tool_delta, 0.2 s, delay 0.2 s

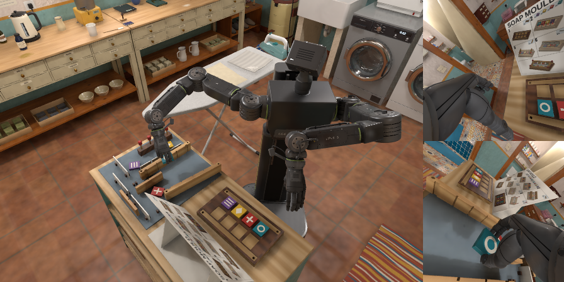R -230 984 911, -1 100 1, 36 1 -93, 41, tips 13 12 104, 20 65 105, 6 65 105, -8 34 49, -18 35 44. L 251 844 586, 0 100 0, 6 0 100, 81, tips 13 10 103, 18 -89 104, 3 -90 105, -11 -90 102, -24 -88 86. Base. Camera 1936, -1 70 72, 100 2 0

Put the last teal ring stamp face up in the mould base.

R550615498499501484485t501523495i499488498m500488497r500501499l500500499 L500500500 B500500500
